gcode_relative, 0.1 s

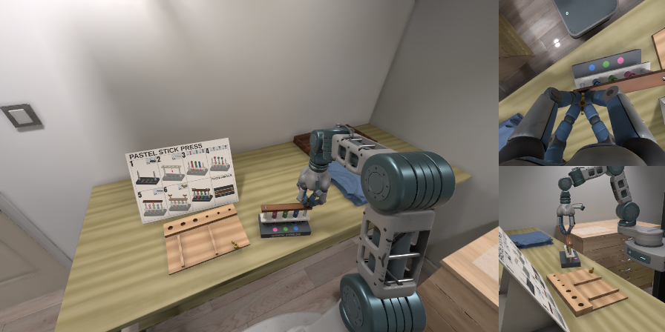R 458 -240 151, 1 0 -100, 96 29 1, 13, tips 0 -15 158, 17 0 157, 0 17 158, -16 0 157. Base. Camera 22 136 724, 75 -24 -61, -31 -95 0

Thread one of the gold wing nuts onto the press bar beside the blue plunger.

G91 G1 X0.0 Y0.0 Z0.0 A0.0 B0.0 C0.0 S0.5
